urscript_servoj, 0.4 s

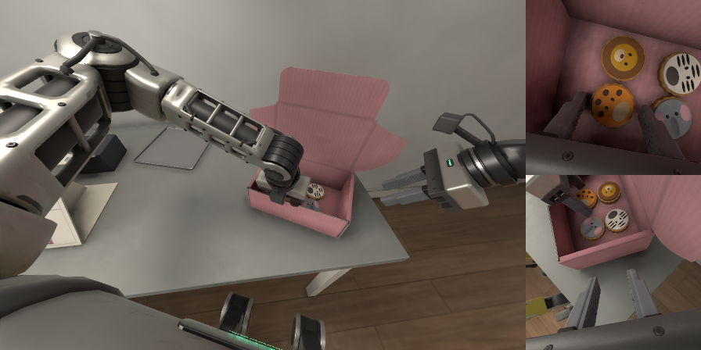R joints 71 69 -69 120 101 -67 -30, 398 -181 123, 13 52 -84, 97 -22 2, 35. L joints 97 21 -114 116 66 -68 93, 405 36 24, 33 -5 -94, -14 -99 0, 66. Torso joints 326. Base. Head 15 48. Camera 116 20 418, 65 17 -74, 25 -97 0
servoj([1.2429, 1.2076, -1.1974, 2.0964, 1.7649, -1.1755, -0.5234]) # right
rq_move(174) # right
servoj([1.6986, 0.3739, -1.9812, 2.0193, 1.1574, -1.1881, 1.6244]) # left
rq_move(102) # left
set_torso([0.326])
set_base([0.000, 0.000, 0.0000])
set_head([0.2576, 0.8298])

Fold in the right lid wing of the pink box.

servoj([1.0369, 1.3057, -1.1726, 1.8684, 2.1070, -0.6747, -0.8730]) # right
rq_move(209) # right
servoj([1.8424, 0.3909, -1.8091, 1.9407, 1.6012, -1.3317, 1.3929]) # left
rq_move(32) # left
set_torso([0.329])
set_base([0.000, 0.000, -0.0001])
